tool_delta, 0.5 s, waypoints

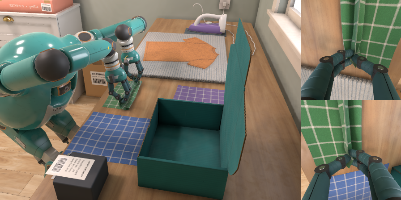R -119 586 957, 22 98 -4, 95 -22 -21, 0, tips 0 -8 144, 12 2 146, -12 3 145. L -72 590 1156, 22 97 -4, -95 23 21, 0, tips 0 10 144, 12 -2 146, -12 -3 146. Base. Camera 1382, 0 53 85, 100 0 0

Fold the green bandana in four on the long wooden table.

R500490496507500500540t500479502i500526501m500525502 L499510496493500501541t500520501i500473501m500474502
